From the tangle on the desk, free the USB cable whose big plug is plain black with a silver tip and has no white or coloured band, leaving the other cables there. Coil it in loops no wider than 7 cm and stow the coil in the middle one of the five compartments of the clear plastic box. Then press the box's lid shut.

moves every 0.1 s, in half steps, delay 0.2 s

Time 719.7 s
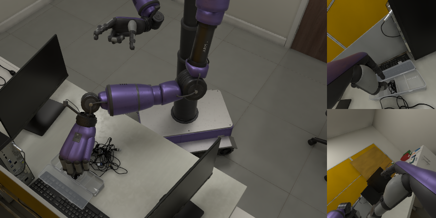C551 R441801615473500404405483526168t526481716i541682719m511684719r483571615l463568605e450759767 L405855451496599487535514593000t527438718i530400720m509424630r483430615l463431604e544786522

L507504501499506503500t500495500i500506500
L509504500498506501500t500495500i500505500m501500500
L509506500498508501500t500495500
L509506500t500498500i500502499
L508506498499506503500t500494498i501508497m501500499r500500499l500500499
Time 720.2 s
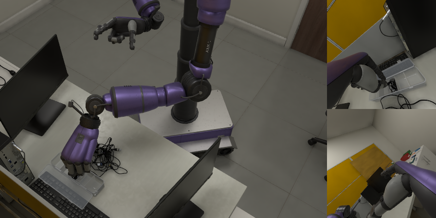C551 R441801615473500404405483526168t526481716i541682719m511684719r483571615l463568605e450759767 L407857451494599486541515590000t527431718i530407721m509424630r483430615l463431604e549786520

L504508500t500496498i500505498m501501494r500500495l500500496
L504514503500502500500l501500496
L500516504t500497499m500500494r500500495l501499496
L497514504498500501500m500500495r499499496l500499496
L498512505497498502500i501503499m500499496r499499496
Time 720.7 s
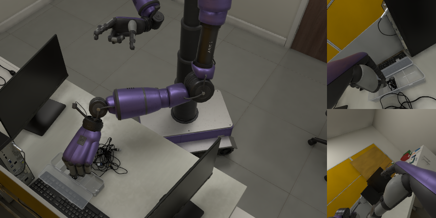C551 R441801615473500404405483526168t526481716i541682719m511684719r483571615l463568605e450759767 L407861451493599486544515589000t526431717i530408720m511424624r483430610l463431600e550786520

L498512505497498502500t500497499r499498497
L498514505497498502500
L496514505497498502500t501489496i502513496r500499500
L498512505497496502500t502479493i503523492m501500498r500499498l501499498
L500512504t503474490i504528489m501499495r500499496l501499496
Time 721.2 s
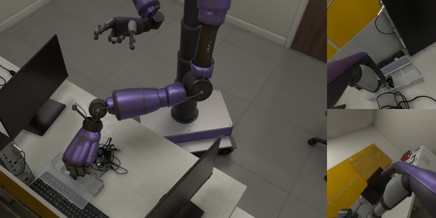C551 R441801615473500404405483526168t526481716i541682719m511684719r483571615l463568605e450759767 L406865452492598483542518589000t527430717i531409720m510423620r482428606l462430597e549787523

L501512502497498502500t503473491i503528489m501500495r500499495l501499496
L500512500497496502500m500500495r500499495l500499496
L501516502498496501500i488518492m500499495l500499497
L502522503498498501500t500473490i488518491r499498497l500498497
L504526500497498499500i491522490r499498498
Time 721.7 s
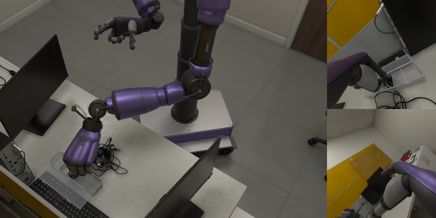C551 R442801615473500404405483526168t526481716i541682719m511684719r483571615l463568605e450759767 L405867453491598481538521590000t525427717i538413720m511422611r483427600l462428591e547787526

L506524499498496501500t506475491i499527488m500499499
L504514500r500499499
hold
hold
hold
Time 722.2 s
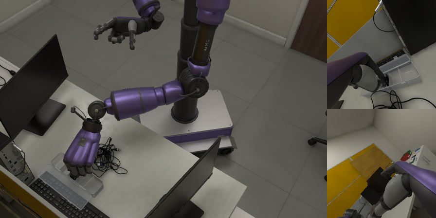C551 R442801615473500404405483526168t526481716i541682719m511684719r483571615l463568605e450759767 L404870453491597479536523590000t520426716i531411720m511421610r482425598l461427589e545788528

hold
hold
L508504498
L507500496
L510500490
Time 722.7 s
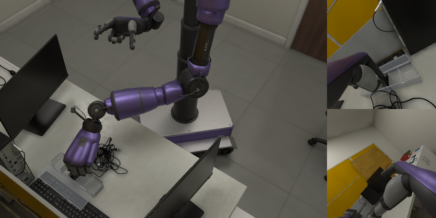C551 R441801615473500404405483526168t526481716i541682719m511684719r483571615l463568605e450759767 L404870453491597479536523590000t520427716i531411720m511421610r483425598l461427589e546788528

L512500484
L513500482
L511500482e476490481
L509500483
L509500483
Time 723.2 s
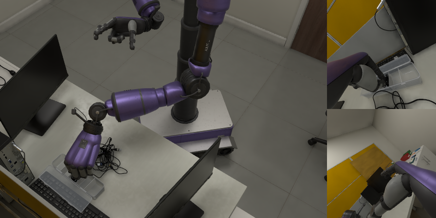C551 R441801615473500404405483526168t526481716i541682719m511684719r483571615l463568605e450758767 L406870449491597479536522590000t520427716i531411720m511421610r483425598l461427589e547787525

L511500482
L509500483
L506500490
hold
hold
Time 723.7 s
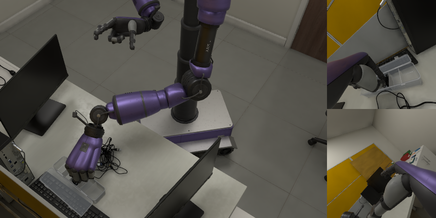C551 R441801615473500404405483526168t526481716i541682719m511684719r483571615l463568605e451758767 L408870445491598480536522590000t520427716i531411720m511421610r483425598l461427589e548786523

L501492502
L501486502
L499480503t509477492i503525490m500500499
L499478503t508484495i501518493m500500498r499499498l500500499
L499476503t507488497i498514495
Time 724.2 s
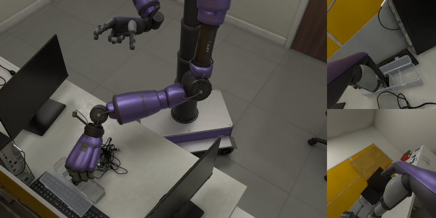C551 R441801615473500404405483526168t526481716i541682719m511684719r483571615l463568605e451758767 L408868445491597480536522590000t521426716i534412720m511421610r483425598l461427589e548786523

L500472500t505490497i495512495
L502470499503506498500t508486496i501516494m500500501r500499500l501500500
L501464497507512496500t509483495i503519493
L503456494512516493500t509480494i503521492l501500501
L505452493516518491500t508490497i500509496m500501503r500501502l502501503
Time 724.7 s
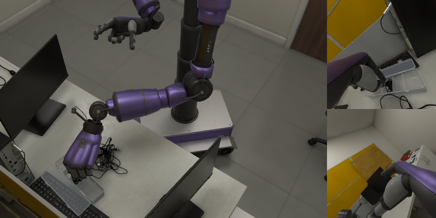C551 R441801615474500404405483526168t526481716i541682719m511684719r483571615l463568605e451758767 L407861446492598482540520589000t519428717i531411720m511421609r482424597l461426588e550786520

L505456493515518494500t508491498i500508497m500502505r500502504l502502504e483476441
L503466494511514496500t508490497i501509496m500501503r500501502l501501502
L503482496508508498500t508488496i502512495m500499496r500499496l500499497
Lt507494498i501506498m500499495r500499496
Lt507500500i501501500m500499495r500499496l500499497
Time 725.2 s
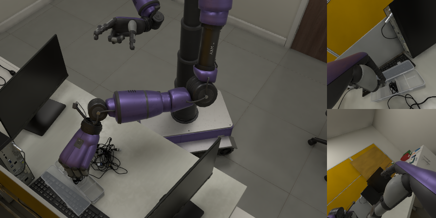C551 R442801615473500404405483526168t526481716i541682719m511684719r483571615l463568605e450759767 L408851445495600492553509584000t519427716i530410719m511422612r483425600l461428590e552781509

Lt507501500i501500500m500500501r500499500l500500501
L503498498t506501500m500501503r500500502l500501502
L499500478498504501500t505504500i500495500m500502508r500502506l500500504
L495502455498506501500t503511501i499486502m500501510l501503508
L490504432499508503500t502515500i498480502m499498513r500503509l501502509
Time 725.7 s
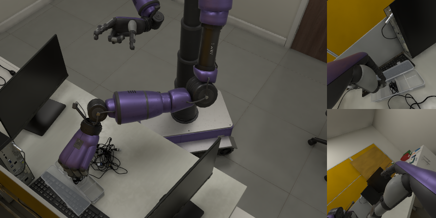C551 R441801615473500404405483526168t526481716i541682719m511684719r483571615l463568605e450759767 L407852442495600492554509583000t524431716i531406720m511423614r483426601l460427591e552781508

L487504420497510504500i498487500m499500511l501502506
L486502414496512505500t501506500m500500505l500500503
L489500415497512506500t501501501m500500503r500500504l501500503
L490500421495510507500i499500500m500500503
L493504430495508507500r500500504l501500503
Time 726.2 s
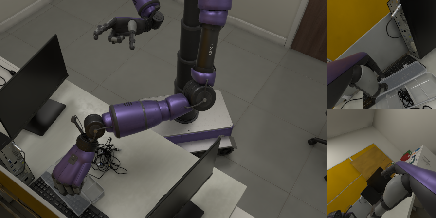C551 R441801615473500404405483526168t526481716i541682719m511684719r483571615l463568605e450759767 L403854421494599492563510577012t526445717i529391720m511422626r483429610l461430600e548774495

L494512453t500499500i499500500m500501502r499500504l501501502
L499518473496502505500m500501502
L502524492r500501503l501501501
L503524498t500499500l501501501
L503528501l501501501e464502513
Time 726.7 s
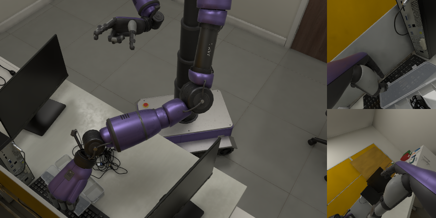C551 R441801615473500404405483526168t526481716i541682719m511684719r483571615l463568605e450759767 L401859412492599491566512574010t526444717i528391720m511424630r483429615l462431603e544770490

L503528498e460500511
L503526498e458500512
L503522501e458500512
L504512503e462498510
Le465498508
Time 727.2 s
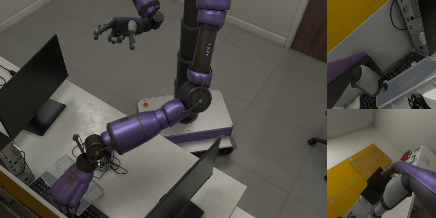C551 R441801615473500404405483526168t526481716i541682719m511684719r483571615l463568605e450759767 L401866412491599490566513574009t526443717i528391720m511424630r483430616l463432604e543771492

hold
hold
L503502501t500497500i500504500
Li500505500
L503502501t500497500i500505500
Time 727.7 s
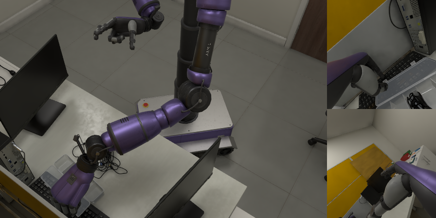C551 R441801615473500404405483526168t526481716i541682719m511684719r483571615l463568605e450759767 L401867412491599490565513574006t526441717i528393720m511424630r483430616l463432604e543771493

Lt500497500i500505500
Lt500497500i500505500
Lt500497500i500505500
Lt500497500i501505500
Lt500497500i501505500
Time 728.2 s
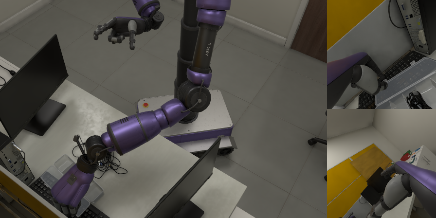C551 R441801615473500404405483526168t526481716i541682719m511684719r483571615l463568605e450759767 L401867412491599490565513574000t526437717i528400720m511424630r483430616l463432604e542772493

Lt500497501i500502500
Lt500497500i500501499
Lt500496500
Lt500495500
hold
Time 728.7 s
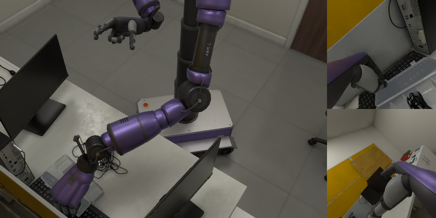C551 R441801615473500404405483526168t526481716i541682719m511684719r483571615l463568605e450759767 L401867412491599490565514574000t527431718i528403720m511423630r483430616l463432604e542772493

Lt500500499i500502499m500500499
Lt500498498i501506498m500500496r500499496l500500497
Lt500498498m500501494r500500495l501499495
Lt500497499m500501494r500500495
Lt500499500i500501500m500500494r500500495l501499496
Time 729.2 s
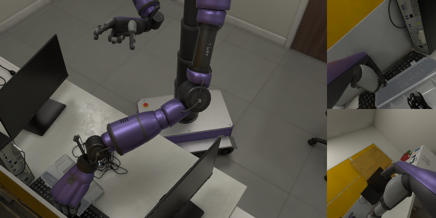C551 R441801615473500404405483526168t526481716i541682719m511684719r483571615l463568605e450759767 L401867412491599490565514574000t527429717i529406719m511424627r483429612l463431601e542772493

Lm500500494r500499495l500499496
Lt499499501i499497501m500500507r500500506l500501506
Lt500501500i499500500l500502507e471482484
Lt500497499i500504499m500500504r499500503l501501503e474472466
L503496498i501506498m500500494r499500495l501499496e476466461
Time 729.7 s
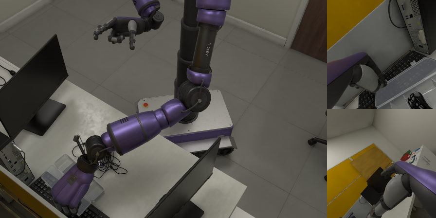C551 R441801615473500404405483526168t526481716i541682719m511684719r483571615l463568605e450759767 L401868412491599489565514575000t526429717i528404720m511424629r483430615l463432603e543771492

Lt500496499m500501494e474466462
Lm500500494r500500495l501499496e472464463
Lm500500495r500499495l501499496e471464464
Lm500500495r500499495l501499496e467464466
Lm500500495r500499495l501499496e465466469
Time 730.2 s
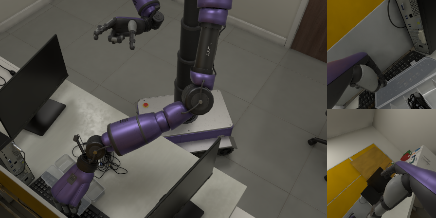C551 R441801615473500404405483526168t526481716i541682719m511684719r483571615l463568605e451759767 L401868412491599489565514575000t526429717i529406719m511424619r483429606l463430596e545763481

Lm500499495r500499496l500499496e463466470
Le462466473
L504496500501500502500m500498497r499498498l500499498e465472478
L508490502493500508500e485494497
L513484507484502513500r499498498
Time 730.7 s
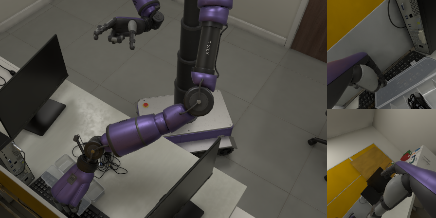C551 R441801615473500404405483526168t526481716i541682719m511684719r483571615l463568605e451759767 L400867411489599488564516575000t526429717i529406719m511422613r483428601l462428591e545754471

L513482516480502518500
L513480516476502523500
L512484514474502524500
L514486513474500524500r500499500
L514486513474498524500e502552565
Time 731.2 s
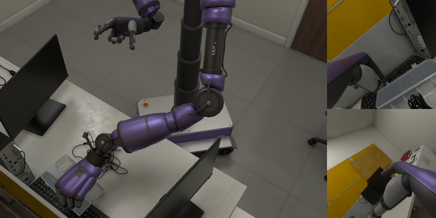C551 R441801615473500404405483526168t526481716i541682719m511684719r483571615l463568605e451759767 L402861413472591469561542567000t526428717i529407719m511422613r482426600l462428591e558762478

L517486514472498523500e493538550
L515484515470498524500t501497499e485530538
L516486516472498525500t501499500i500501500e479530539
L518486520474500524500m500501503r500501502l501501502
L519482522475500521500m500501504r501501503l501501503
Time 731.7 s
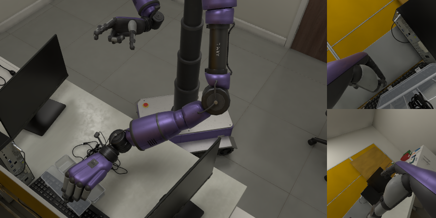C551 R441801615473500404405483526168t526481716i541682719m511684719r483571615l463568605e450759767 L405855416454573449548569554000t526429717i529406719m511422613r482426601l462428591e565770488

L520476523484500516500m500501505r501501504l500501504
L522474527491498509500
L526474527496498505500
L530478529m500500501r500500501
L532480528
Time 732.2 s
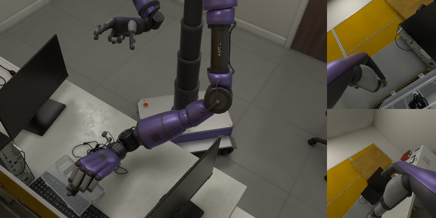C551 R441801615474500404405483526168t526481716i541682719m511684719r483571615l463568605e450759767 L410848422447562442541579546000t526429717i529406719m511423618r483427605l462429595e570772492

L531484531
L532492533l501501501
L535496533r499501500
L535500533
L532506533r499500500
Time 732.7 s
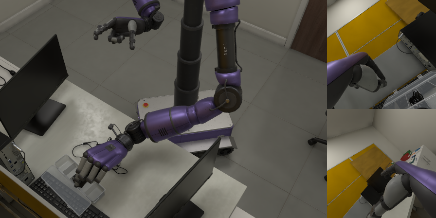C551 R441801615474500404405483526168t526481716i541682719m511684719r483571615l463568605e451759767 L417846430447562442541578547000t526429717i529406719m511423619r483427606l462430596e581771493

L527510528
L524512523
L515506515
hold
hold
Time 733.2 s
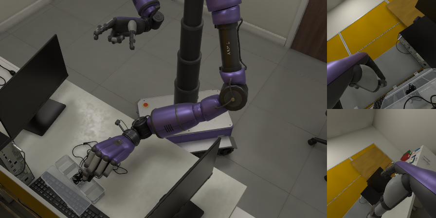C551 R441801615473500404405483526168t526481716i541682719m511684719r483571615l463568605e450759767 L423848437447561441541579546000t526429717i529406719m511423619r483428606l462430596e586772496

hold
L491498484509500491500
L480498468516500484500t501502500i500498500m500501503r500501502l501500502
L466494455523500480500t500508500i499492500m500502506r500502505l501500503
L463498454528500477500t500513500i498488500m500501509r500503506
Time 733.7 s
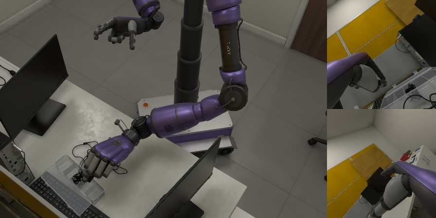C551 R442801615473500404405483526168t526481716i541682719m511684719r483571615l463568605e450759767 L420849433452570446546572552000t526430717i529405719m511424621r483428607l462430597e585771494

L462492453528500475500m499500508r500502506l500500503e438482459
L464492456528500475500m499500504r500500504l500500503e432482460
L463492459527502478500m500500502r500499503l500500503e422474450
L462494457525502479500r500499502l501500503e412460437
L462496453527500478500l501501502
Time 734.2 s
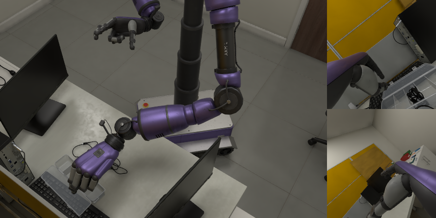C551 R441801615473500404405483526168t526481716i541682719m511684719r483571615l463568605e451759767 L410851422470589466559545567007t526442717i527395719m511424630r483430615l462430602e574765483

L464498452528500477500i500499500m499500500
L469506458528502475500l501501501
L476516465527502478500
L483524473524500482500
L488528479521500484500i500499500
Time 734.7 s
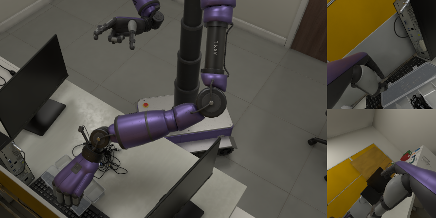C551 R441801615473501404405483526168t526481716i541682719m511684719r483571615l463568605e451759767 L402857412492599490565513575007t526443717i528394719m510424630r483430616l463432604e552751468

L493526488513500490500m499500500
L500522496i501499500
L504522500498500501500
L505524502m499500499
L503524501i500499501
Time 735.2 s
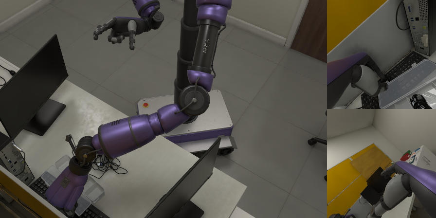C551 R441801615474500404405483526168t526481716i541682719m511684719r483571615l463568605e450759767 L401863411500600500566500575007t526443717i529395719m510424631r483430616l463432604e539749468

L504524500
L504514500m499501500
L505504502i501499500
Lm498500500
Lt500501501i501499500m499500499
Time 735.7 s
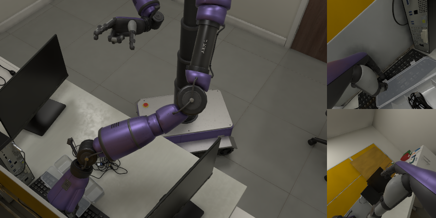C551 R442801615473500404405483526168t526481716i541682719m511684719r483571615l463568605e450759767 L401868411499600499566501575006t526442717i530395720m509424631r483430616l463432604e537751470

Lt500500501i500501500
L503502501t500497500i500503500
Lt500495500m499500500
Lt500495500i501503500m499500500
L504502500t500496500i501503500
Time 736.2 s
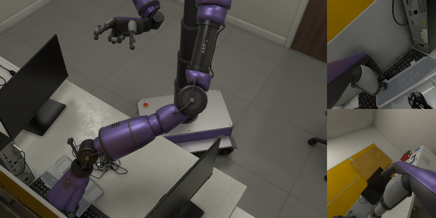C551 R442801615473500404405483526168t526481716i541682719m511684719r483571615l463568605e451759767 L401868411499600499566501575002t526439717i531397719m508424630r483430616l463432604e537751470

Lt500496500i501503500m499500500
Lt500497500i501503500
Lt500497500i501503500
Lt499497500i500503500
Lt500497500i499499500m501500500
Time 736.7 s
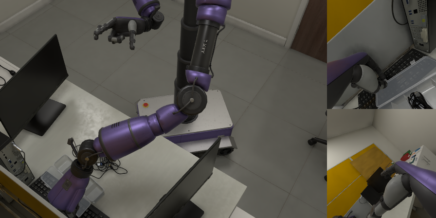C551 R441801615473500404405483526168t526481716i541682719m511684719r483571615l463568605e451759767 L401869410499600499566502575000t527432717i533402720m506424630r483430616l463432604e537751470

Lt500496500i498498500
Lt500501500i498500500m502500500
Lt500498499i498504499m502500498r500500498l500500498
Lt501495498i500508498m502501494r500500495l501500495
Lt501493498i500508498r500500495
